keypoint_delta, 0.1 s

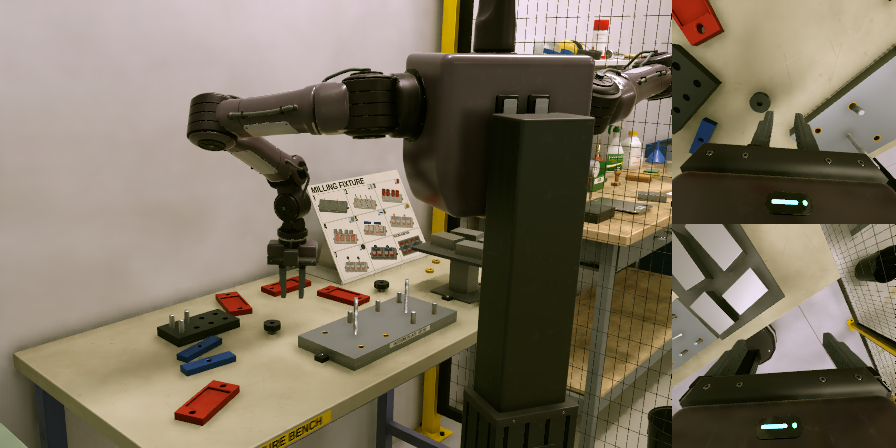R 519 388 1739, 0 100 0, 95 0 31, 110. L -93 549 1499, 0 100 0, 100 0 -4, 30. Base. Camera 1500, 0 25 97, 100 -1 0

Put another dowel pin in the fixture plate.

R500500500 L448500500500499496500499502 B500500500
